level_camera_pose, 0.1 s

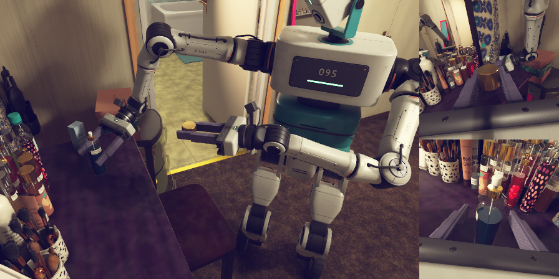R -402 651 792, -53 39 -75, -82 0 57, 87. L -63 473 699, -93 13 34, 34 -1 94, 38. Camera 739, 1 59 81, 100 -2 0
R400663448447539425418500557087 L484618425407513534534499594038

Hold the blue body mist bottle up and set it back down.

R399663447447539424418500557047 L484618425407513534534499594029
